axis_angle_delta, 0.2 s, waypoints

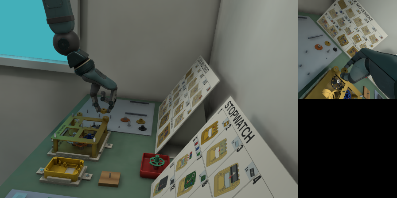R 538 -216 907, 1 0 -100, 90 -44 1, 8, tips 15 30 124, 15 62 125, 6 44 63. Base. Camera 257 -950 1230, 49 80 -33, 87 -49 10

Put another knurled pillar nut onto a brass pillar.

position: -2.8 -4.5 0.0; rotation: -0.04 0.09 -1.00 5.5; gripper: 0.0; thumb: 0.0 0.8 -0.2; index: 0.1 -0.7 -0.2; middle: 0.0 0.0 0.0
base: 0.0 0.0 0.0
